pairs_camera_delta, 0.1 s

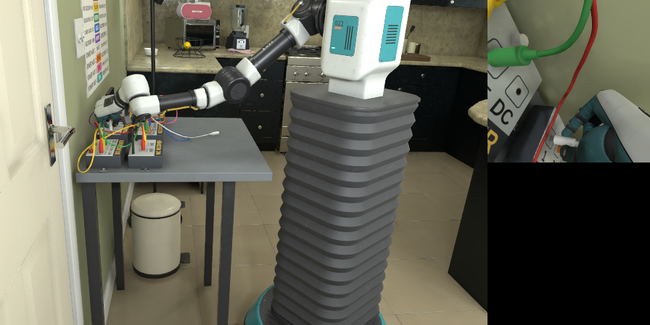R -452 -127 1495, -10 47 88, -99 -5 -9, 1, tips 9 36 124, 16 58 126, 6 45 63, -10 43 56, -22 42 51. Base. Camera 1338, 6 -94 -34

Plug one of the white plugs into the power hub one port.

position x=+1 y=+3 z=+1 rotation rx=+0.0 ry=+0.8 rz=+2.1 grip=-1 thumb thumb_x=+3 thumb_y=+7 thumb_z=-2 index index_x=+1 index_y=-10 index_z=-3 middle middle_x=+0 middle_y=-1 middle_z=+1 ring ring_x=+0 ring_y=+0 ring_z=+1 little little_x=+1 little_y=+0 little_z=+0 | base forward=+0 left=+0 turn_left=+0.0
